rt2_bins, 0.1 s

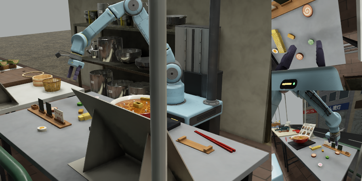R 523 -299 155, 44 -2 -90, -8 -100 -2, 58. Base. Camera 1309 1106 540, -64 -72 -29, -74 67 -3

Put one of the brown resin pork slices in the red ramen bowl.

0 147 128 116 128 132 131 50 128 128 128
